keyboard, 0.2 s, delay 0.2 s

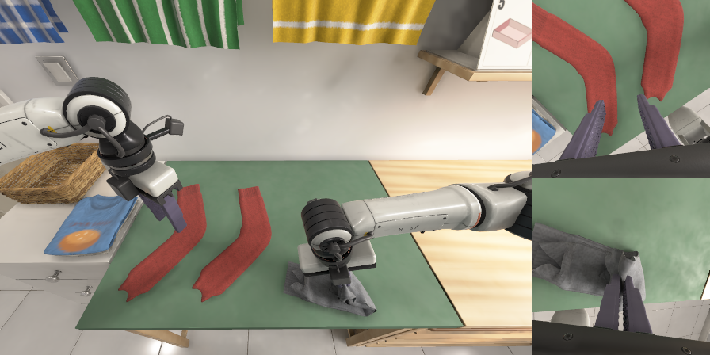R 180 495 155, 36 93 -1, 93 -36 1, 6. L -214 372 241, -1 100 0, 87 1 -49, 49. Base. Head 0 45. Camera 1342, 0 71 71, 100 0 0

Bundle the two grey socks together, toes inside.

R> a4 f12 s1 e4 l3 x2
